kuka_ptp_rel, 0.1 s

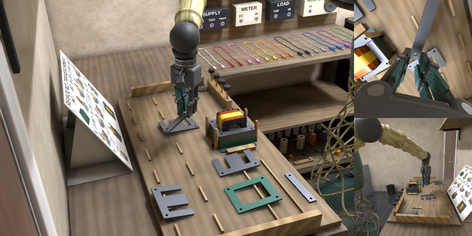R joints 113 37 56 94 107 69 21, 808 -191 129, 1 0 -100, 47 -88 0, 19. Torso joints 621. Camera 1353 738 728, -41 -76 -51, -86 50 -5

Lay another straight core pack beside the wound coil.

PTP_REL {A1 1.72, A2 0.39, A3 -0.76, A4 3.39, A5 -0.24, A6 -0.28, A7 6.93}
GRIP(9.0)
